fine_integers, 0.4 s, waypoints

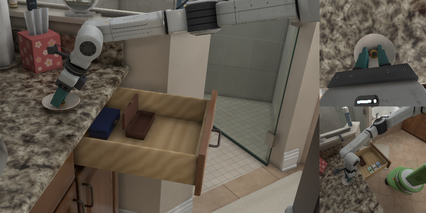R 297 758 192, -2 48 -88, 100 4 0, 28. Camera -676 257 773, 86 16 -49, 21 -98 5
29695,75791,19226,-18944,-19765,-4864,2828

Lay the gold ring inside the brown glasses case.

29824,75481,21186,-18950,-19785,-4838,2269
